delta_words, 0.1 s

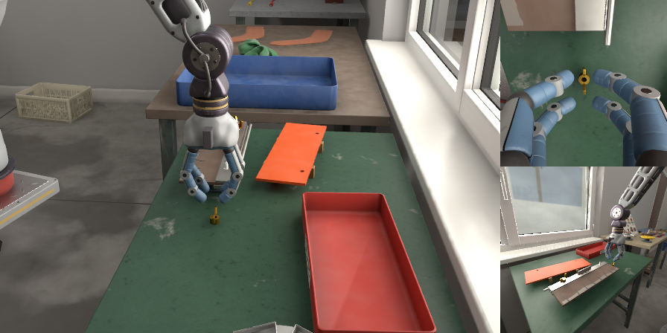R -65 469 918, 1 100 0, 100 -1 -7, 21, tips 18 -18 147, 18 18 146, -18 18 147, -18 -18 147. Base. Camera 532, 0 42 91, 100 0 0

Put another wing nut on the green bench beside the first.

R right 2 up 31 away 24 ccw 4 open 2t500499500i500501500m500501500r500499500 B500500500
